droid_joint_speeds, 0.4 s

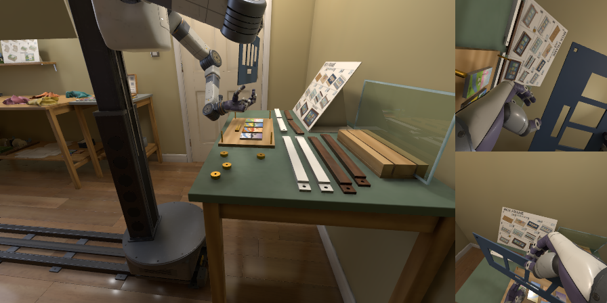R joints 65 16 -60 127 34 -108 105, 463 51 1184, 12 47 -88, 97 -23 0, 0, tips 15 40 124, 22 53 124, 6 50 124, -10 43 56, -22 42 51. L joints 46 27 -123 86 -82 -91 -73, 449 60 960, 38 -52 76, -90 -2 43, 35, tips 15 -22 125, 24 -71 125, 6 -72 125, -10 -40 66, -21 -39 59. Torso joints 809. Base. Camera 299 -889 1078, 5 92 -40, 100 -6 -3

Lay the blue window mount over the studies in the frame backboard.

[0.00, 0.00, 0.00, 0.00, 0.00, 0.00, 0.00, 1.00, 0.000, 0.000, 0.000, 0.000, 0.000, 0.000, 0.000, 0.000, 0.000, 0.000, 0.000, 0.000, 0.000, 0.000, 0.000, 0.12, 0.08, -0.05, 0.21, -0.02, 0.16, 0.08, 0.64, 0.000, 0.000, 0.000, 0.000, 0.000, 0.000, 0.000, 0.000, 0.000, 0.000, 0.000, 0.000, 0.000, 0.000, 0.000, 0.000, 0.000, 0.000, 0.000]
